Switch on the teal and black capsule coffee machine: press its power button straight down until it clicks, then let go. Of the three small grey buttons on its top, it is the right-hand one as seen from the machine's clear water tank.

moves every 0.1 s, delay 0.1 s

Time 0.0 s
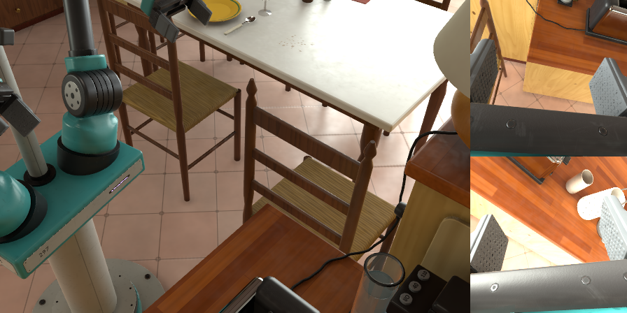C543 R417625394571555456495442419094 L478635491570542443438496421094

hold
R505501499
R514502498501500499500
R525505497503501498500
R534507496504502497500
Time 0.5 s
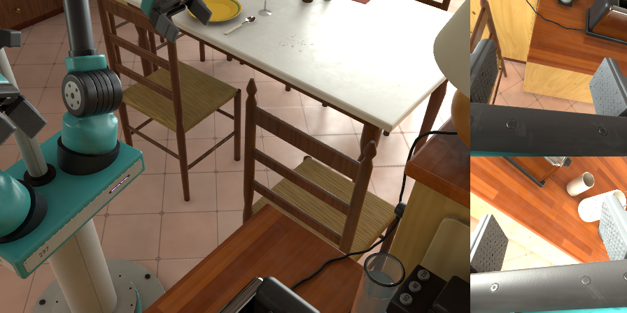C543 R421625393571555456494443418094 L478635491570542443438496421094

R543508495504502497500
R548509494505502496500
R551510493505501496500
R550510493505501496500
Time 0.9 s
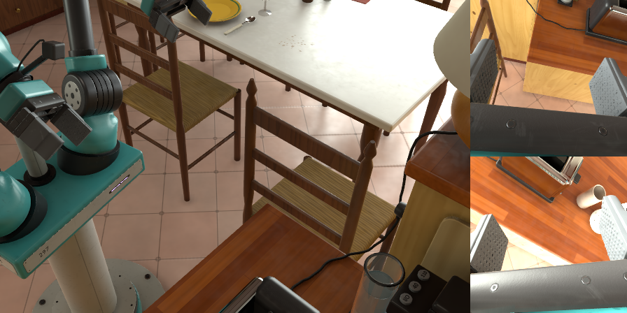C543 R440629391573555458489449414094 L478635491570542443438496421094

R551510494505502496500
R550510494505502496500
R551510493505502496500
R550510493505502495500
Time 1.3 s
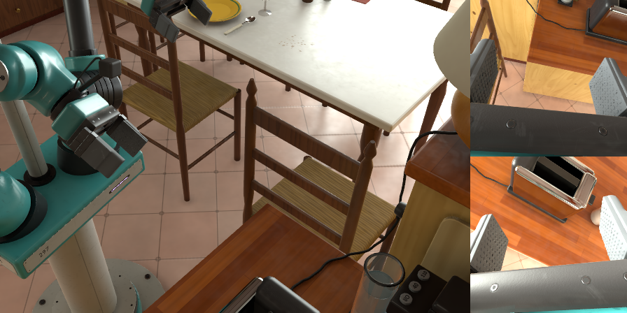C543 R463633388574554461484457411094 L478635491570542443438496421094

R550511493505502495500
R550511493505502496500
R550511493505502496500
R550512492505502496500
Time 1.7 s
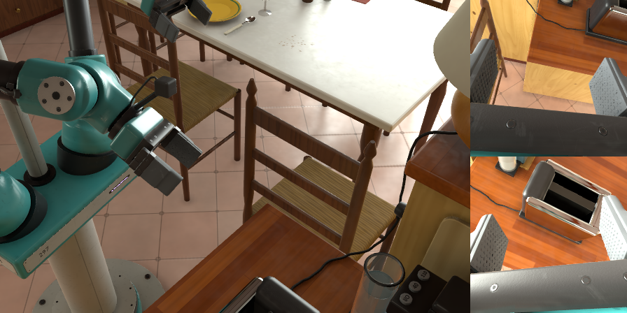C543 R485638385576553463479465408094 L478635491570542443438496421094

R550512492505501496500
R550512493505501496500
R550513492505502495500
R549513492505502495500
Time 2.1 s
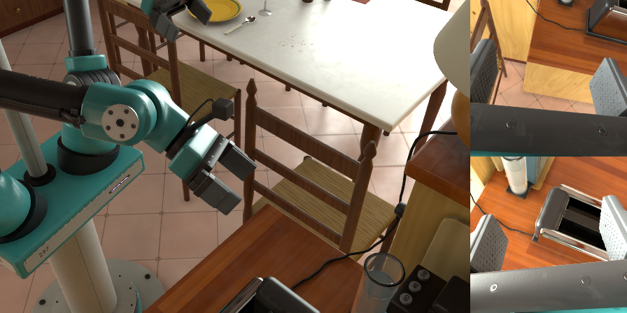C543 R507643382579551465475474407094 L478635491570542443438496421094

R550514491505502496500
R550515491505502496500
R548515491505502495500
R548516491505502495466
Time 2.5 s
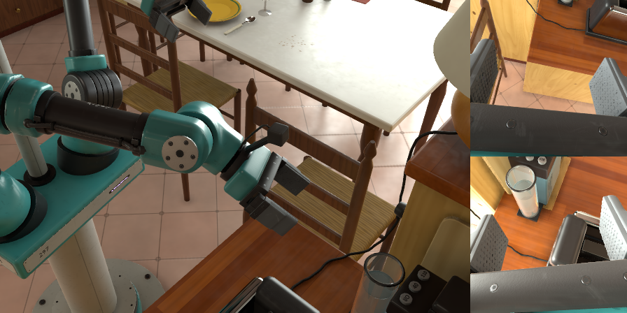C543 R529650379581549467471484406094 L478635491570542443438496421094

R547517490505502496500
R547519489505502496500
R543520489505501496500
R538520490504501496500
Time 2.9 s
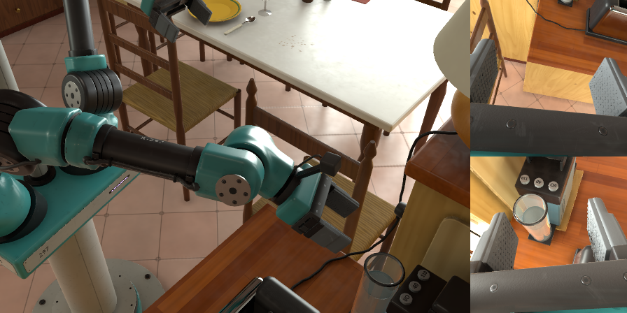C543 R549657374582547468468493406066 L478635491570542443438496421094

R530518491503501497500
R522516492502501497500
R514512493502501498500
R509509496
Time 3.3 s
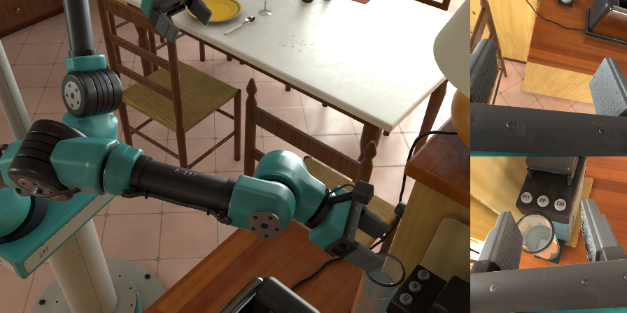C543 R561665371584545470466499406060 L478635491570542443438496421094

R505506498501500499500
hold
hold
hold
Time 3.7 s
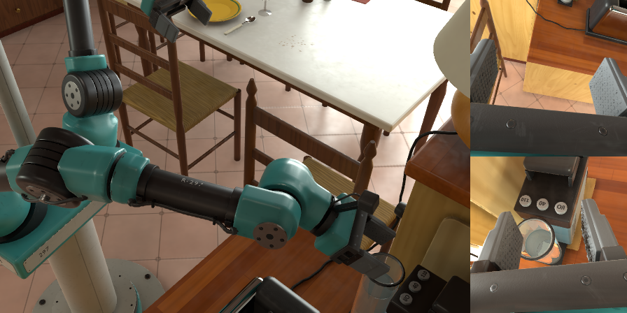C543 R563667370584545470466500406060 L478635491570542443438496421094

R506503496499500498460
R513508493498500496460
R519515489498500496460
R522516487498500495460
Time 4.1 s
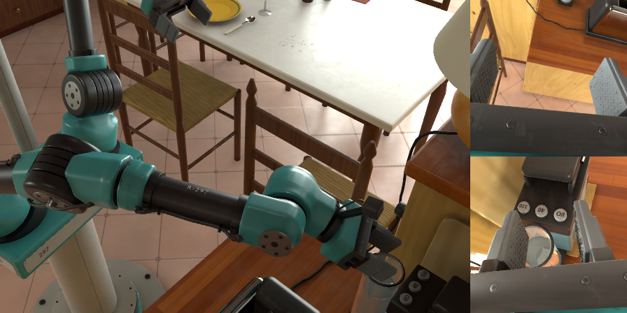C543 R567669368586541469466500406043 L478635491570542443438496421094

R522519487498501495461
R519519490498501495500
R512517494499500496500
R507516496
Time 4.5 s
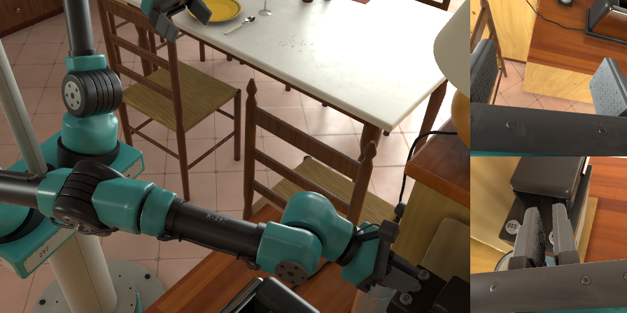C543 R576678363588535468466500406007 L478635491570542443438496421094

R503513498
R501512499
R500508499
R500508500
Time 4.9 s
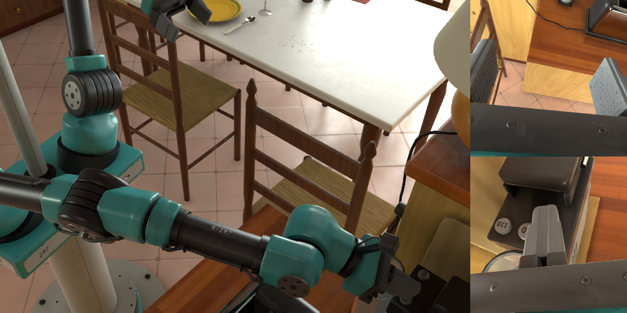C543 R577683362588534468466500406000 L478635491570542443438496421094

R500507500
R500508500
hold
hold
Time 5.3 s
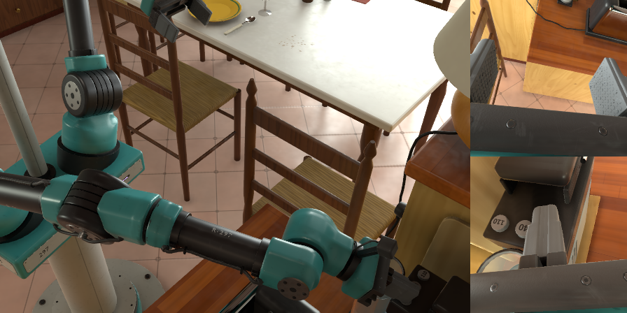C543 R577685362589533468466500406000 L478635491570542443438496421094

R500506501
hold
hold
R500497501
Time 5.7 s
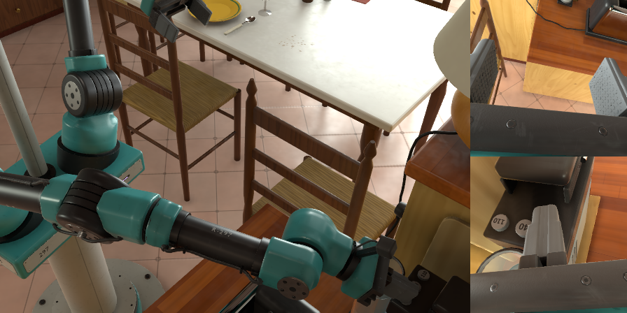C543 R577685362589533468466500406000 L478635491570542443438496421094

R497487502500500502540
R492475504501500502540
R486469507501500503540
R479469511502500506540
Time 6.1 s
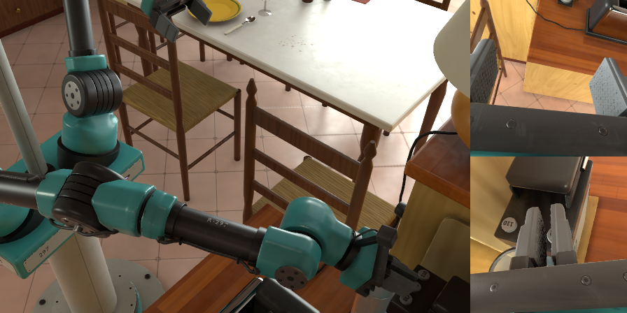C543 R574677364588535468466500406013 L478635491570542443438496421094

R474470515503500508540
R470472517504500511540
R468476517505500513540
R470481515505500513540
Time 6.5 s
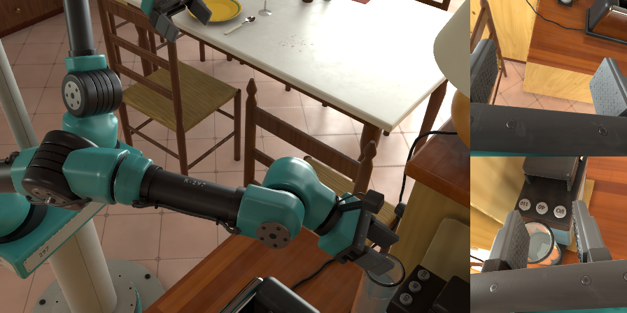C543 R563665370582548470466500406049 L478635491570542443438496421094

R474486514505500512540
R481492510504499510500
R488494507502499507500
R494497503
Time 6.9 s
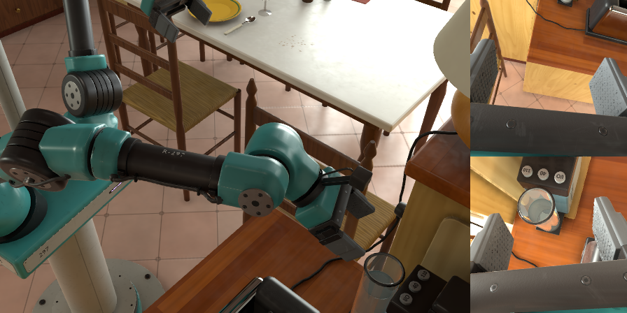C543 R552660375574562474466500406085 L478635491570542443438496421094

hold
hold
hold
hold
